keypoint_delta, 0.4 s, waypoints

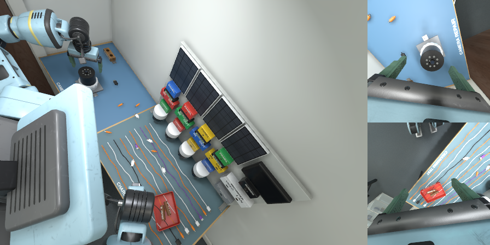R 44 690 14, 0 100 0, -2 0 100, 110. L -242 762 634, 0 100 2, -100 0 1, 108. Base. Camera 940, 28 84 45, 95 -32 0

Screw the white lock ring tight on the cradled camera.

R501500500 L550478459501501499501500499 B500500500
